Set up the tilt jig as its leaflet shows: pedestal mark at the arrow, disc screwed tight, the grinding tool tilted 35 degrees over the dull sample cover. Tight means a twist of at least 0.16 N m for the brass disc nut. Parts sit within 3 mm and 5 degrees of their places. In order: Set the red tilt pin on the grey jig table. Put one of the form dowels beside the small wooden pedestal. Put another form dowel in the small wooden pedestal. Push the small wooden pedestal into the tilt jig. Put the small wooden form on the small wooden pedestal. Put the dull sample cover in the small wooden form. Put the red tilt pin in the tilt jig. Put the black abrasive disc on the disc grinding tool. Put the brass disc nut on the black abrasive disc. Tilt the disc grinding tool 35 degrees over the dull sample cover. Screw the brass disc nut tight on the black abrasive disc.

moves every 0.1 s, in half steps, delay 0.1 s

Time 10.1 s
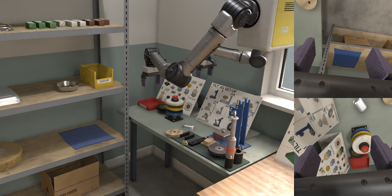C519 R598633751500600500419500442094e674593722 L508630684500600500419500441094e539594609

hold
R496496501501500502500
R477484501504500507500
R445460501510498515500e477484513
R410430498517496525500e464470525
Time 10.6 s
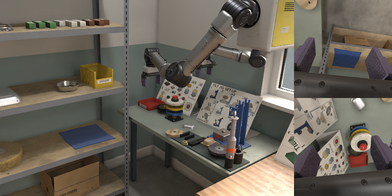C519 R593629751495600503419498441094e672592723 L508630684500600500419500441094e539594609

R381400491524494535500e451458531
R359372477526490543500e440448533
R349350459526486550500e434438535
R348334439525482555500e431428534
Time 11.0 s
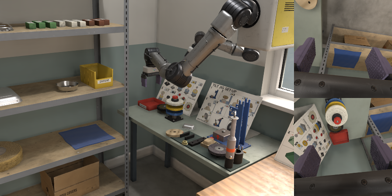C519 R565604746466592519426486434094e660581729 L508630684500600500419500441094e539594609

R356326416522480558500e430418533
R373328395518476555500e433412529
R396340382515472550500e439412524
R419360376511470545500e446414517
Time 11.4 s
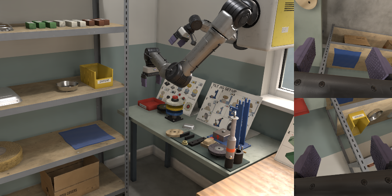C519 R539568726430568522446471421094e646563735 L508630684500600500419500441094e539594609

R442386382507470536500e456422513
R461412396505472528500e465432509
R476438418502478521500e473450503
R487462446502486513500e485466503
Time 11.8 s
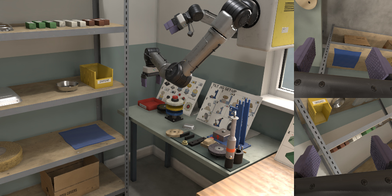C519 R530549704415551510469465412094e638549737 L508630684500600500419500441094e539594609

R495482472e494484502
hold
hold
hold
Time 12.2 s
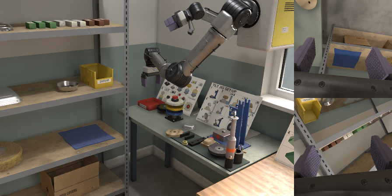C519 R529547700413549508472465411094e637547737 L508630684500600500419500441094e539594609

hold
Re499536484
Re494566466
R499502498500500500500e490578453
Re489574447
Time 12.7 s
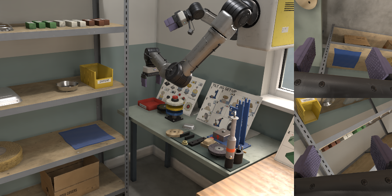C519 R529547700413549507473465410094e635558731 L508630684500600500419500441094e539594609

Re487570441
Re485566435
R500500500e483562429
Re482558423
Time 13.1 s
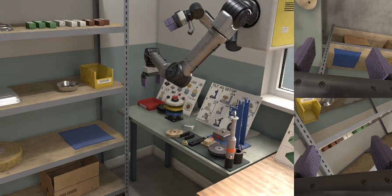C519 R529547700413549507473465410094e633571718 L508630684500600500419500441094e539594609

Re487540441
hold
hold
L530498491500496500460
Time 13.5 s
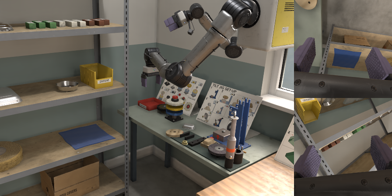C519 R529547700413549507473465410094e631576710 L508630684500600500419500441094e539594609

L566498480500490500460
L593498473500488500460
L602496472500488500500
L605494470500486500460
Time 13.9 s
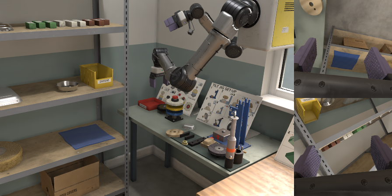C519 R529547700413549508473465410094e631576710 L525629679500600500424500435081e547600602

L607496469499486498464e540524463
L608496470499488498500e515508458
L605494470500488500500e495496460
L607496469500488500500e484492465
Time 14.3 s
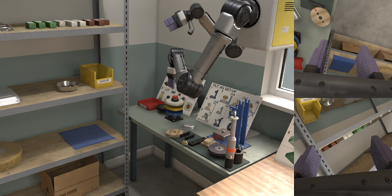C519 R529547700413549508473465410094e631576710 L547628673499600500430500428045e551603594

L609496468499488498500e480490475
L607496469499488498500e481490486
L605496470501488497500e483490497
L605496470501486497500e485492506
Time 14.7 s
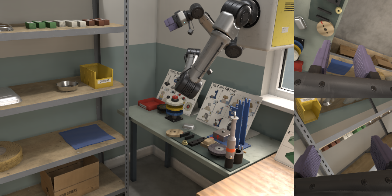C519 R529547700413549508473465410094e631576710 L570627667499600500437500423045e548601591

L599496472499486498500e488492515
L579496478500490500500e492494520
L555498485500492500500e495496518
L528500491e497500509
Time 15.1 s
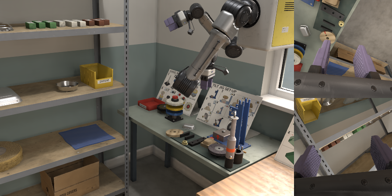C519 R529547700413549508473465410094e631576710 L587626662499600500443500418045e546600594

Le498500504
hold
L500500500
B500500499
B503500490
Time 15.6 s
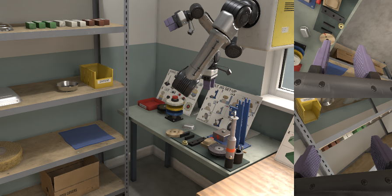C519 R529547700413549508473465410094e631576710 L588626662500600500444500417045e546600594

B507500475
B512500457
B515501443
B518502435
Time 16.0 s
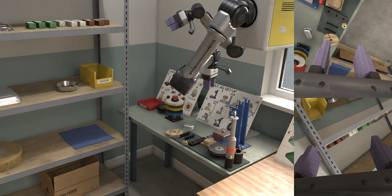C519 R534547713414549515465465413094e638576715 L590626669500600500437500423045e541600609

B518502434
B517503438
B514503448
B510503463
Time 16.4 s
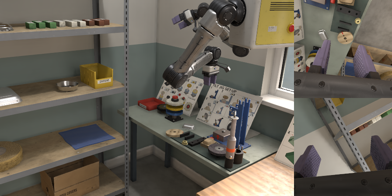C519 R548547739418549531449465421094e650576721 L595626686500600500423500436045e536600634

B504502481
hold
hold
hold
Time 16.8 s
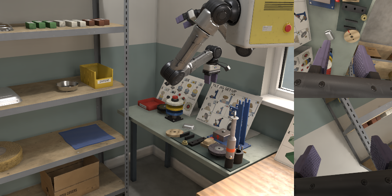C519 R552547745420549535445465424094e652576722 L596626689500600500420500440045e535600639

hold
hold
hold
R500502500 L500502500
R500508500e500508500 L500508500e500508500
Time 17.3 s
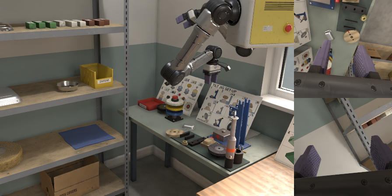C519 R552547745420549535445465424094e652576722 L596626689500600500420500440045e535600638

R500518500e500518500 L500518500e500518500
R500528500e500530500 L500528500e500530500
R500538500e500538500 L500538500e500538500
R500548500e501546498 L500548500e500544497
